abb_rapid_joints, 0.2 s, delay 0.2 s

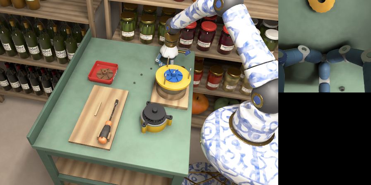R joints 58 55 11 84 -13 42 -100, 398 -418 0, 0 0 -100, 53 85 0, 10, tips 0 -14 132, 11 6 132, -11 6 132. Torso joints 587. Base. Camera 386 595 879, 10 -67 -73, -98 -18 3
MoveAbsJ [58.2,55.4,10.8,84.0,-13.3,41.6,-99.9], vmax, fine, tool0;
g_MoveTo 9.9;
Set_thumb [0.0,-13.6,132.1];
Set_index [11.2,6.1,132.3];
Set_middle [-11.1,5.9,132.4];
Set_torso [586.7];
Set_base [0.0,0.0,0.0];

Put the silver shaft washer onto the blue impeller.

MoveAbsJ [58.5,53.1,11.2,84.6,-13.0,43.3,-100.1], vmax, fine, tool0;
g_MoveTo 0.0;
Set_thumb [0.0,-11.4,130.9];
Set_index [6.1,3.5,129.1];
Set_middle [-6.1,3.4,129.2];
Set_base [0.1,0.1,0.0];
